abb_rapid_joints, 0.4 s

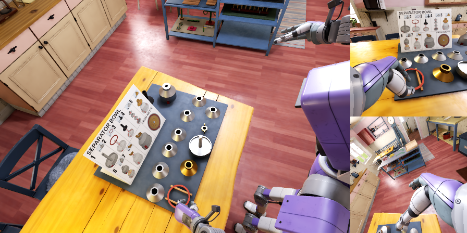R joints 51 134 14 128 102 -81 156, 357 -334 1405, 84 14 -52, -3 -95 -30, 96, tips 15 -12 123, 21 106 124, 4 106 125, -13 107 122. L joints 44 99 -51 136 35 -31 103, 395 278 1001, 16 -47 -87, -94 -33 0, 9, tips 15 -29 124, 15 -63 125, 6 -44 74, -10 -40 66. Torso joints 482. Base. Camera 302 387 1874, 36 -42 -84, -83 -55 -8
T_ROB_R: MoveAbsJ [50.9,134.2,14.4,127.9,102.2,-80.5,155.9], vmax, fine, tool0;
T_ROB_R: g_MoveTo 96.0;
T_ROB_R: Set_thumb [14.9,-12.0,123.1];
T_ROB_R: Set_index [21.1,105.6,124.2];
T_ROB_R: Set_middle [3.9,106.3,125.3];
T_ROB_R: Set_ring [-12.5,106.7,121.6];
T_ROB_L: MoveAbsJ [44.4,99.3,-51.2,136.0,34.6,-30.7,102.5], vmax, fine, tool0;
T_ROB_L: g_MoveTo 9.0;
T_ROB_L: Set_thumb [15.2,-29.5,124.5];
T_ROB_L: Set_index [15.3,-62.9,125.3];
T_ROB_L: Set_middle [6.3,-44.0,74.5];
T_ROB_L: Set_ring [-9.9,-40.2,66.0];
Set_torso [482.1];
Set_base [0.0,0.0,0.0];

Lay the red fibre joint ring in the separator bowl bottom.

T_ROB_R: MoveAbsJ [50.9,134.2,14.5,127.9,102.2,-80.5,155.9], vmax, fine, tool0;
T_ROB_L: MoveAbsJ [44.0,96.2,-51.9,135.1,31.7,-32.3,103.4], vmax, fine, tool0;
T_ROB_L: g_MoveTo 8.9;
T_ROB_L: Set_thumb [15.3,-29.1,124.3];
T_ROB_L: Set_index [15.2,-63.5,125.4];
T_ROB_L: Set_middle [6.2,-43.8,74.5];
T_ROB_L: Set_ring [-9.9,-40.2,66.2];
